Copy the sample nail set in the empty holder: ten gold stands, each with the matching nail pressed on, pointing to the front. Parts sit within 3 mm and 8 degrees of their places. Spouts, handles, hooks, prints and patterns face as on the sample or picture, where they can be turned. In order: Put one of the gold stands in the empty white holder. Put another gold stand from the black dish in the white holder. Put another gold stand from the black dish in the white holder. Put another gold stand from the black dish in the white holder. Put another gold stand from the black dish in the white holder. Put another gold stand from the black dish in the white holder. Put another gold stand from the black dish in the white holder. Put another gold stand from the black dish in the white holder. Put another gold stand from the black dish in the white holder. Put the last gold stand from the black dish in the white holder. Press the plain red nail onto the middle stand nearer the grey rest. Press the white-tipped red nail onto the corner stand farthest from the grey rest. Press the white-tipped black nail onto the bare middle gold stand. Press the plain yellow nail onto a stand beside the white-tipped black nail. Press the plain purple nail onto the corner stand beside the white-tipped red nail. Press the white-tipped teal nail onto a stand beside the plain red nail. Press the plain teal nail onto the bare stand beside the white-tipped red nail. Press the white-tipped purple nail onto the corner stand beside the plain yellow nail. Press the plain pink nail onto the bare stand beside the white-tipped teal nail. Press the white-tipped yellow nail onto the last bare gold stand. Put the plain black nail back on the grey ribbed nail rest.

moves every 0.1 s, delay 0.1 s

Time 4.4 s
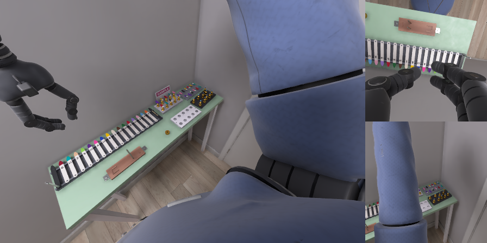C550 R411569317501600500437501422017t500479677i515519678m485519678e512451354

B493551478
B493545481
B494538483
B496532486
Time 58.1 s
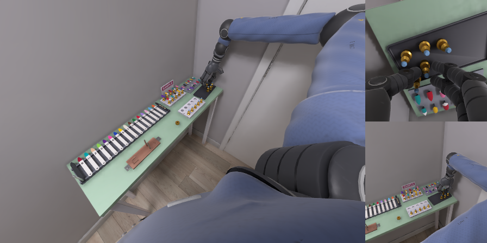C550 R551629459480598507419488442013t500482677i515517679m485517679e639523372

Rt500505500i500494500m500494500
Rt500501500i500499500m500494500
Ri500499499m500494499
Rt500504498i500495498m500499499
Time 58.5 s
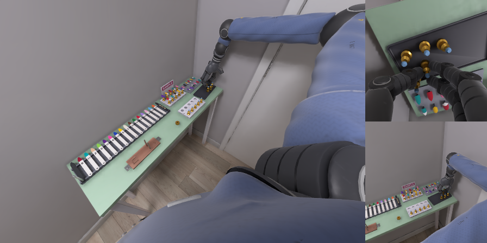C550 R551629459480598507419488442005t500484677i515514679m485509678e639523372

Rt500505498m500500499
Rt500505498i500494498m500500499
hold
hold
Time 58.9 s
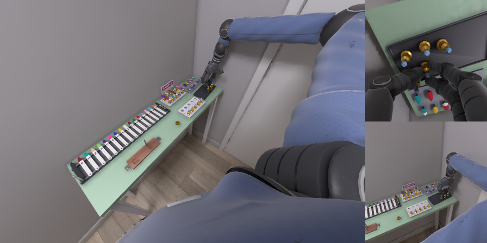C550 R551629459480598507419488442003t500485677i515514679m485508677e638523372

R499489499
R498481497
R492478487
R485479476
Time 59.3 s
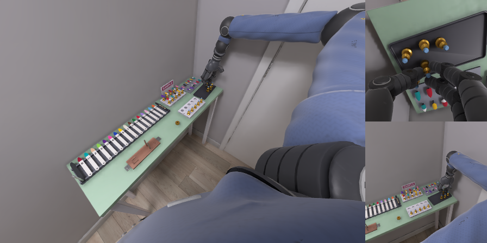C550 R551624458480598508419488442003t500485677i515514679m485508677e640521370

R480486468
R476492463e503497497
R475496461
R475497461
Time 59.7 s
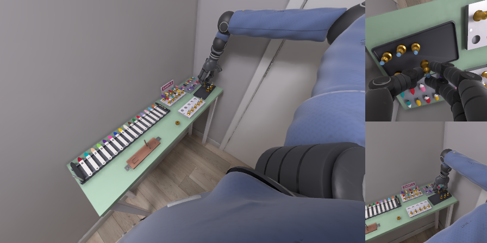C550 R542619445481598508419489442003t500485677i515514679m485508677e642520369

R475498460
R475499461e498499501
R478502466
R482505472
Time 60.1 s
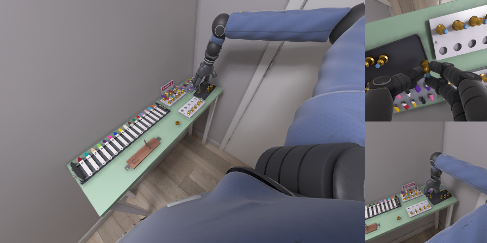C550 R530619427481598508419489442003t500485677i515514679m485508677e641519369

R488509482
R494510490
R498506496
hold
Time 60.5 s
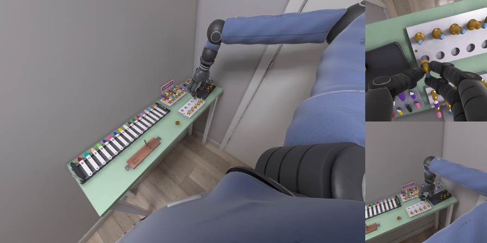C550 R527624421481598508419488442003t500485677i515514679m485508677e640521370

hold
R500500498498500502500
R501503499497500503500
R501505500498500502500
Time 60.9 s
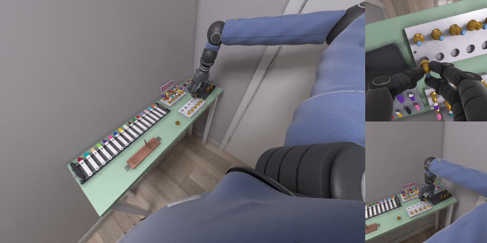C550 R527624421479598506420486442003t500485677i515514679m485508677e642522370

R500505499
R499504498
R499503498
hold
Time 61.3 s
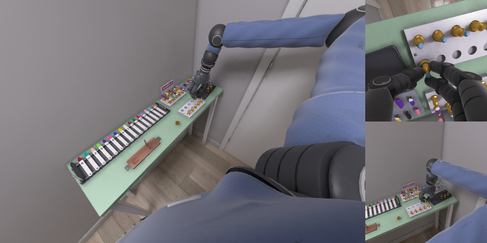C550 R527627421477597504420484443003t500485677i515514679m485508677e642523370

hold
hold
R499500499t500502499i500497499
R499502499t500500501i500499500
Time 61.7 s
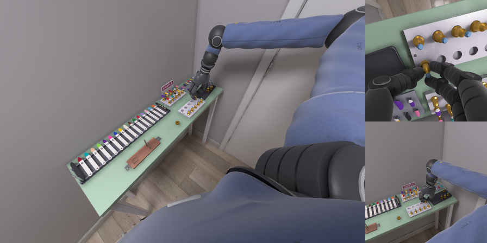C550 R527628421477597504420484443003t500485677i515514679m485508677e642523370

Rt500498500i500502500m500502500
Rt500497500i500503500m500503500
Rt500496499i500504499m500505500
Rt500495500i500505500m500508501
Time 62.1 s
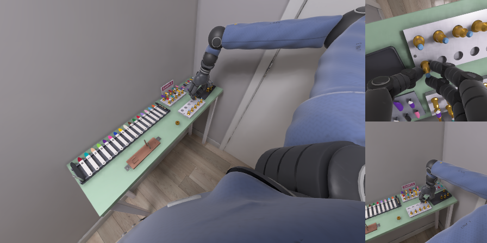C550 R527628421477597504420484443009t500482677i515517679m485510677e642524370

Rt500497500i500503500m500508501
Ri500501500
hold
hold
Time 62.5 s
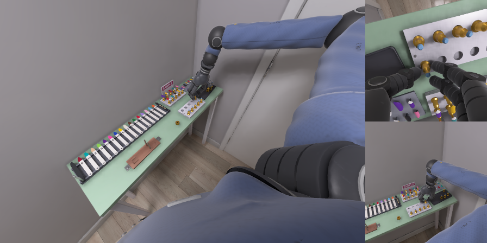C550 R527628421477597504420484443017t500479677i515519679m485518678e642524370

R500489499m500501500e502496498
R501479499500501500500e501492497
R505471504500503500500e504492495
R511471511500505500500e505493494
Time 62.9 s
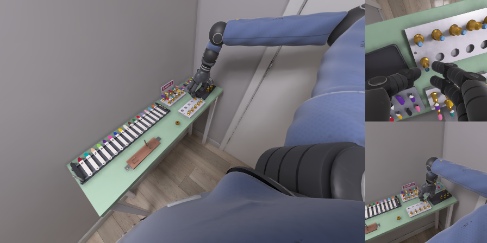C550 R528621422477597505419484444017t500479677i515519679m485519678e643521368

R521479523501509499500
R531489533501513499500
R535495537501514499500
R535497537501514498500e504502497
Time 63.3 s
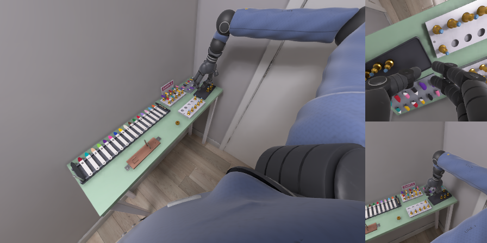C550 R542615438480597510409485461017t500479677i515519679m485519678e646521365

R534497537501514498500e503502498
R534497536501514498500e502502499
R533500534501514498500e499501501
R530502533501513498500
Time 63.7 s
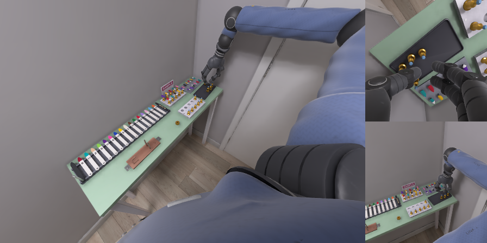C550 R557615454484598514403487481017t500479677i515519679m485519678e647521365

R522506524501511498500
R513507514502508499500
R506504506
hold
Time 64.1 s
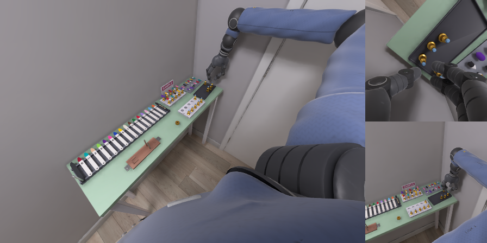C550 R563618460486598516401488490017t500479677i515519679m485519678e646522365

hold
hold
R499507499
R499515499
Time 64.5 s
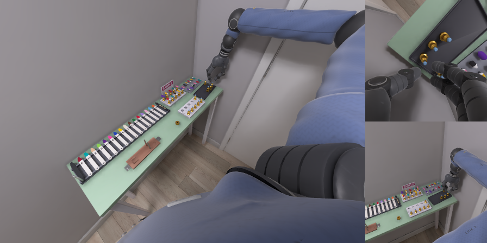C550 R563619461486598517401488490017t500479677i515519679m485519678e646523366

R499519499
R499518499500500500500
R499513498
R499507498
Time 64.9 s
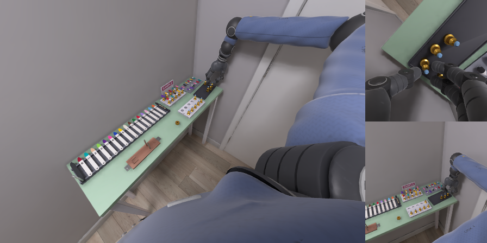C550 R562628460487598516401488490017t500479677i515519679m485519678e646526367

R500502499e499500501
R500499499
hold
hold
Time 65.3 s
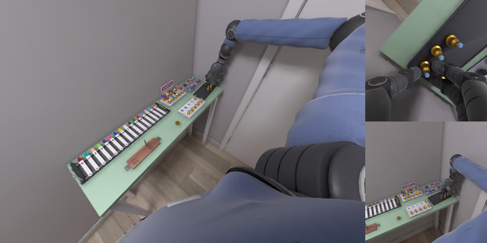C550 R562629461486598516401488490017t500479677i515519679m485519678e646525367

Rt500505500i500494499m500496500
Rm500495500
Rt500505500i500494500
Rt500505500i500495500m500495500
Rt500501500i500501500m500495500
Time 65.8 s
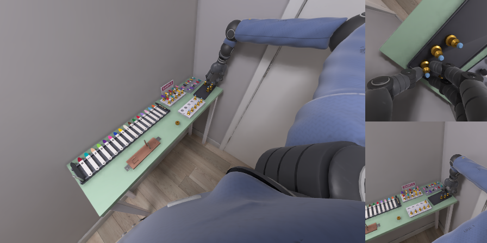C550 R562629461486598516401488490008t500484677i515514678m485515678e646525367

Ri500501499m500495500
Rt500499499m500495500
Rt500503499i500497499m500500499
Rt500505498i500495499m500499499
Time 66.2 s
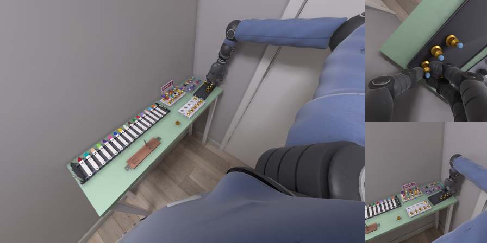C550 R562629461486598516401488490006t500484677i515515678m485509678e646525367

hold
hold
hold
R500490498t500503499
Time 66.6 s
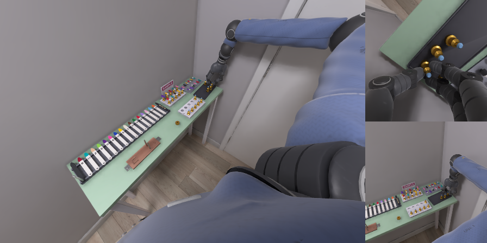C550 R562629461486598516401488490003t500486676i515515678m485509677e646525367

R499480498
R496471495500502500500
R491467490500503500500
R481474478500505500500e499492499
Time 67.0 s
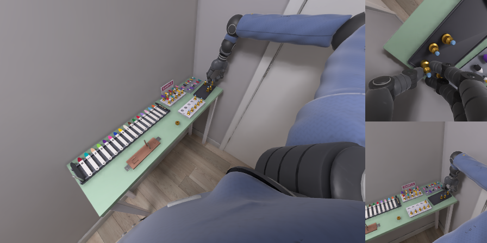C550 R561620459486598517401488492003t500486676i515515678m485509677e646523365

R472486467499507499500e497492501
R467493462499508499500e495495503
R466497462500508500500e494497504
R467499462500507500500e493497505
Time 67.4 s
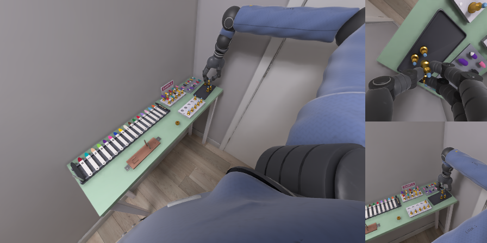C550 R550614446489598518401489502003t500486676i515515678m485509677e645520366

R467498461499507500500e491497507
R467498461499508501500e489497508
R466499461499508501500e485495510
R467501462499507500500e482491511
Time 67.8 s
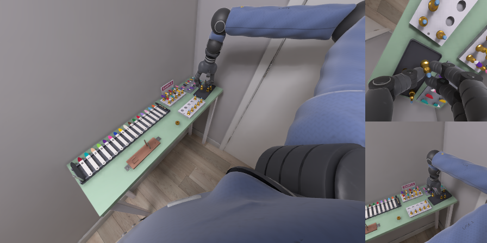C550 R534615427491598520402488516003t500486676i515515678m485509677e640517370

R468503463499507500500e480483510
R475510471499506500500e483487509
R484516481500504500500e489499508
R492518490e495507506
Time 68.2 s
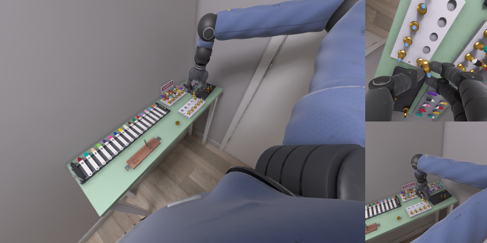C550 R523619415494598520404489524003t500486676i515515678m485509677e631511375

R498514497e501507502
R500507498e503506500
R500501498
Ri500495498
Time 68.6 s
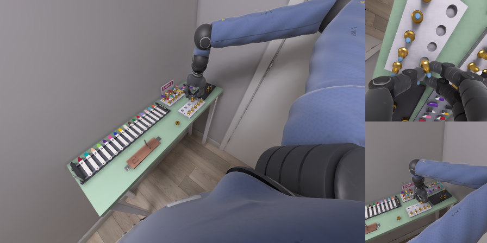C550 R523623414493598520404488525003t500486676i515515678m485509677e630513375

hold
R500499499500500501500
R501501499499500504500
R503503499499500507500
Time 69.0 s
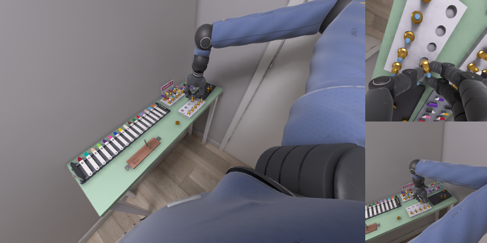C550 R523624414490598519404485525003t500486676i515515678m485509677e633514374

R503504499
R501505498500500502500
R498504499
R498503499
